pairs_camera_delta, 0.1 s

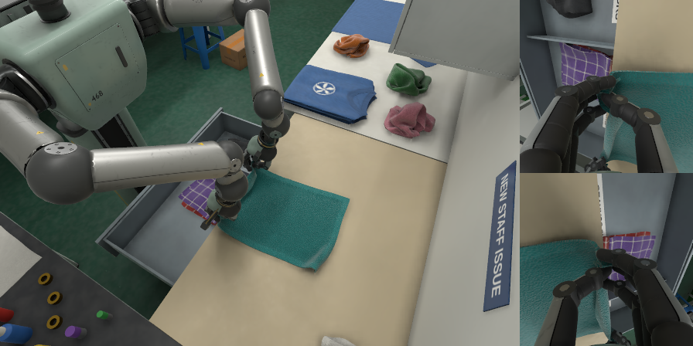R -118 122 846, -23 40 89, -84 -54 3, 0, tips 0 -2 142, 23 -3 142, 0 16 149, -23 -3 142. L -19 -29 945, -27 44 86, 83 55 -3, 0, tips 0 2 142, 23 3 142, 0 -16 149, -23 -3 145. Base. Camera 1592, -4 -59 -81

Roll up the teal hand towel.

R: position x=+4 y=+5 z=+1 rotation rx=+1.6 ry=-3.1 rz=+2.2 grip=-1 thumb thumb_x=+0 thumb_y=+15 thumb_z=-10 index index_x=+0 index_y=-2 index_z=-1 middle middle_x=+0 middle_y=-23 middle_z=-9 ring ring_x=+0 ring_y=-2 ring_z=-1 | L: position x=+4 y=+3 z=+1 rotation rx=+2.0 ry=-2.9 rz=+2.0 grip=-1 thumb thumb_x=+0 thumb_y=-14 thumb_z=-9 index index_x=+0 index_y=+1 index_z=+0 middle middle_x=+0 middle_y=+21 middle_z=-9 ring ring_x=+0 ring_y=+7 ring_z=-3 | base forward=+0 left=+0 turn_left=+0.0
